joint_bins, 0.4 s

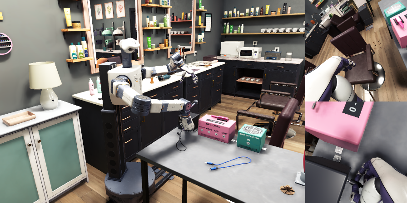R joints 83 48 -98 101 88 -64 93, 510 -138 37, -40 58 -71, 66 -36 -66, 1, tips 17 34 107, 19 55 109, 6 45 63, -10 43 56, -22 42 51. L joints 85 53 -56 126 69 -102 63, 484 200 282, 0 0 -100, -100 0 0, 96, tips 15 12 123, 21 -106 124, 4 -106 125, -13 -107 122, -28 -104 102. Torso joints 663. Camera 664 -1484 693, -26 91 -32, 96 26 -3

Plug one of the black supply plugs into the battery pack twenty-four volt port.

128 128 128 128 128 128 128 0 128 131 126 129 124 126 128 128 128 128 128 128 128 128 128 128 128 128 128 128 128 128 255 128 128 128 128 128 128 128 128 128 128 128 128 128 128 128 128
